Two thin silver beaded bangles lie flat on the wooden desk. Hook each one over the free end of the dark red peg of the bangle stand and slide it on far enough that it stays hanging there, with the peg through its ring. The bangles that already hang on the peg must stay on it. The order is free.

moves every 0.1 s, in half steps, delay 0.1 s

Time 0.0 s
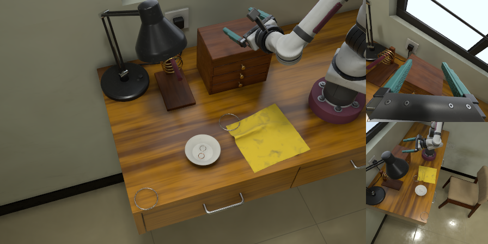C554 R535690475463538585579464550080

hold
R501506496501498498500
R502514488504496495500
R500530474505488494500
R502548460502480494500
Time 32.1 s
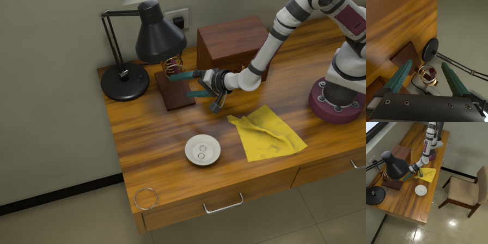C554 R494735449425556535442419505080

R488510376438508516500
R475514379433512515500
R470516379432514514500
R469516384433514510500
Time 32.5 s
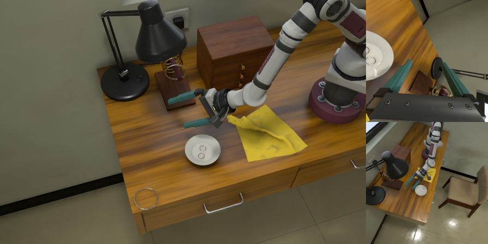C554 R491737424420558516453423544080

R467516385432514507500
R466516387432514504500
R466518387431516503500
R466522387432516501500
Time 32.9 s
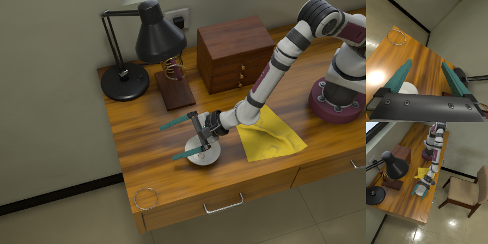C554 R484741401418557498463450579080

R464526390434516498500
R463532400440514497500
R466536412453510498500
R469536433469506500500
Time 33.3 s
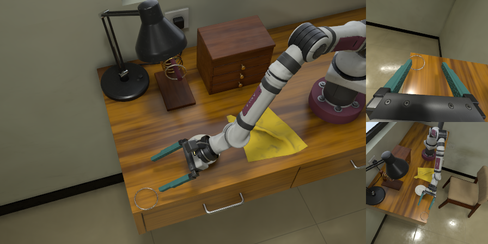C554 R477747379418554483473489596080

R475532461483502502500
R484524482492500501500
R492512494
R498504499499498502500
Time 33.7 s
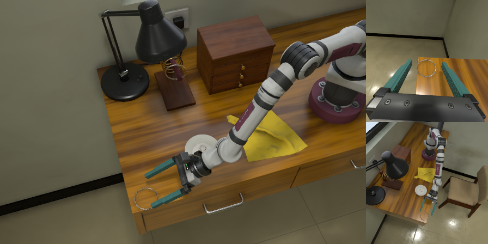C554 R472753372417552479475500597080

hold
hold
hold
R488510498
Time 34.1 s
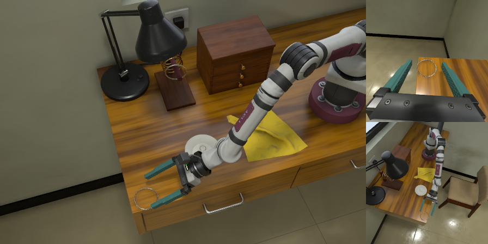C554 R472753372417551478475500597080

R481522498
R480538496
R483544499
R488538498
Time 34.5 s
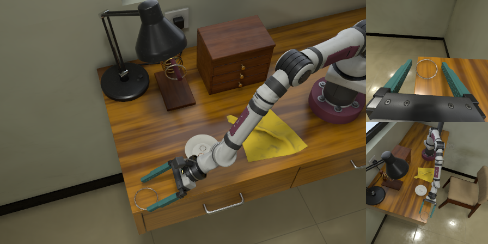C554 R469759371417551478475500597080

R496524499
hold
hold
hold
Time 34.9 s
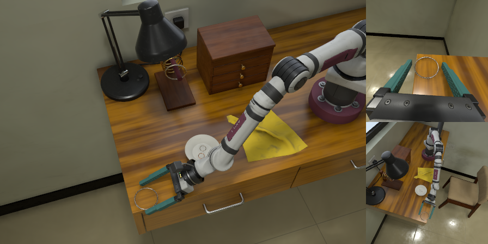C554 R468762371417551478475500597080

R502504501498500499460
R502504501498500499460
R502504501500500500460
R503504497501500498460
R501504498500500497490
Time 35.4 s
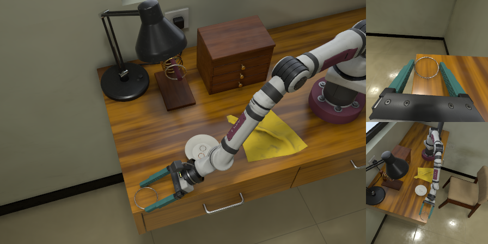C554 R468762372416551478475500597068

R501504498500500497490
R500504500500500500490
hold
hold
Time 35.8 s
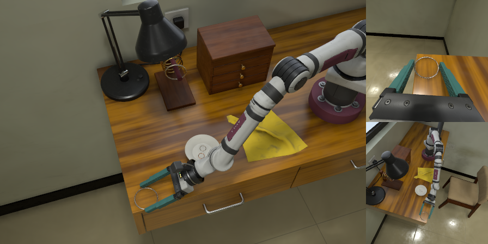C554 R468762371417551479475500597068

hold
hold
R502488501
R503468503502498501500
R505440512512496505500
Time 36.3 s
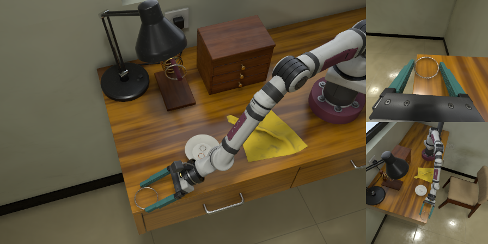C554 R468761371417551478475500597068

R511422524525492507500
R522426549543490507500
R531442569556488507500
R537460584564486504500
